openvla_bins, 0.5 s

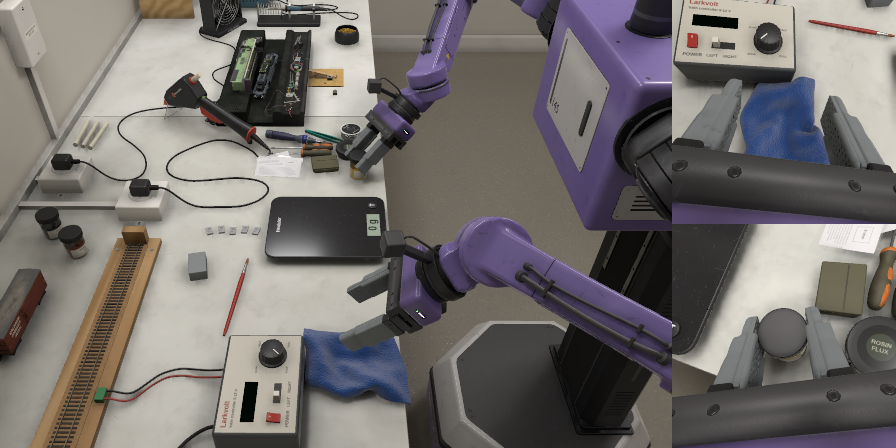R 45 -131 1208, -67 72 20, -43 -59 68, 39. L 27 122 788, -73 44 52, 14 -65 75, 72. Camera 742, 0 -75 -66

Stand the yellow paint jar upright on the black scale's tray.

127 116 113 128 128 128 88 128 128 128 128 128 128 196
